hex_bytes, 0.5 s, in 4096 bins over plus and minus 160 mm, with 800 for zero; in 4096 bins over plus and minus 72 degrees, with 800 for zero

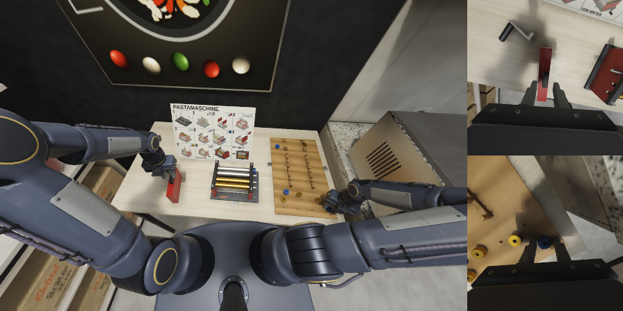R 441 724 209, 0 100 0, 83 0 -56, 35. L -281 600 315, 0 100 0, 100 0 8, 32. Base. Head -3 55. Camera 1596, 0 82 57, 100 0 0

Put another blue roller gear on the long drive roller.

800800800800800800FFB800800800800800800B58800800800800800
